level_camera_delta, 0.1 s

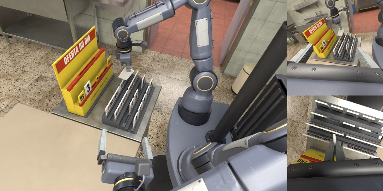R -29 602 730, 14 99 10, 6 9 -99, 4. L -15 462 262, -12 19 97, 93 37 4, 110. Base. Camera 829, 6 73 68, 100 -8 0

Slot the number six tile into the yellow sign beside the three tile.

R482500497493533510496 L500500500500500500500 B500500500
